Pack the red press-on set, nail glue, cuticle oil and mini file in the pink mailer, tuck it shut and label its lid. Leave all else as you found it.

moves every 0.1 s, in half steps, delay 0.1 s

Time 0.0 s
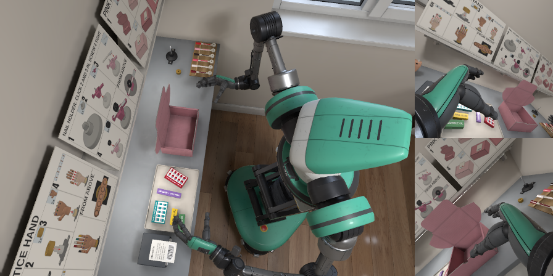C567 R509792426427518434433497574096t515488623i521606624m504606625r487607622l472604602e559706443 L493771285477526594594530515096t515512623i521394624m504394625r487393622l472396602e605795230

hold
Lm500502500
Li498500500m500519499r500511501l500502501
Li496500500m500544485r500542494l502524507
Li495500500m502555462r502563467l506554496
Lm502541456r503551448l507561468
Li498500500m502518469l505539455
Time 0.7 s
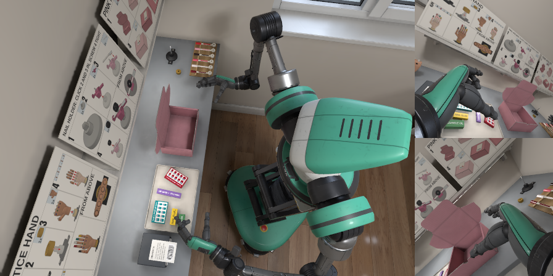C567 R509792426427518434433497574096t515488623i521606624m504606625r487607622l472604602e559706443 L493771285477526594594530515076t515512623i517395624m505448599r488450602l476437606e605795230

Ll501511465
Lm500501494l500499484
Lm500500495r500499495
Rm500498500 Ll501500497
Ri498500500m500481499r500489501l500498501
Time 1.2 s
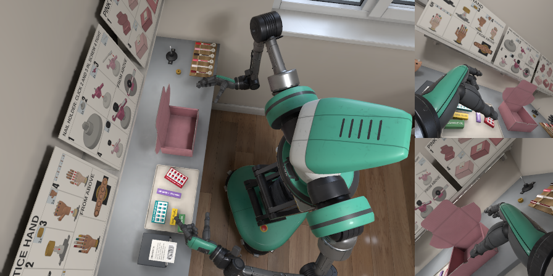C567 R509792426427518434433497574096t515488623i521606624m504606625r487607622l472604602e559706443 L493771285477526594594530515072t515512623i515395624m506457575r490460568l479461561e605795230

Ri496500500m500456485r500458494l502476507 Ll500500499
Ri495500500m502445462r502437467l506446496
Rm502459456r503449447l507439468
Ri498500500m502482469r502477457l505461455
Rl501489465
